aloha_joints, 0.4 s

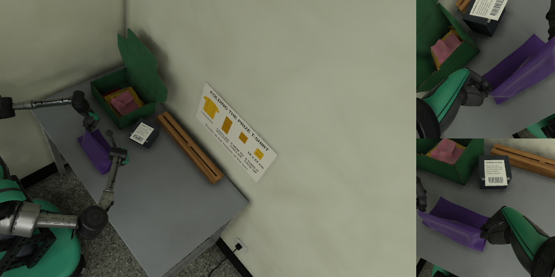R joints 71 42 -84 87 79 -56 56, 509 -81 84, -40 42 -81, 90 2 -44, 0, tips 14 41 125, 21 50 126, 5 49 125, -13 47 122, -28 49 109. L joints 44 23 -40 87 36 -97 32, 501 123 86, -44 3 -90, -89 7 44, 0, tips 14 -53 119, 27 -51 125, 3 -57 126, -12 -49 122, -27 -50 109. Torso joints 312. Base. Camera 131 -797 1534, 48 30 -82, 74 -65 19
[0.770, 0.394, -0.703, 1.522, 0.630, -1.690, 0.550, 0.00, 0.014, -0.053, 0.119, 0.027, -0.051, 0.125, 0.003, -0.057, 0.126, -0.012, -0.049, 0.122, -0.027, -0.050, 0.109, 1.241, 0.724, -1.469, 1.526, 1.386, -0.984, 0.984, 0.00, 0.014, 0.041, 0.125, 0.021, 0.050, 0.126, 0.005, 0.049, 0.125, -0.013, 0.047, 0.122, -0.028, 0.049, 0.109, 0.312, 0.000, 0.000, 0.000]

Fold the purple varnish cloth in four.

[0.830, 0.331, -0.718, 1.342, 0.638, -1.671, 0.496, 0.00, 0.019, -0.071, 0.109, 0.020, -0.037, 0.118, 0.005, -0.046, 0.121, -0.012, -0.048, 0.122, -0.027, -0.050, 0.109, 1.230, 0.635, -1.453, 1.352, 1.467, -1.021, 0.884, 0.00, 0.020, 0.078, 0.106, 0.019, 0.030, 0.116, 0.005, 0.040, 0.120, -0.013, 0.047, 0.122, -0.028, 0.049, 0.109, 0.312, 0.000, 0.000, 0.000]
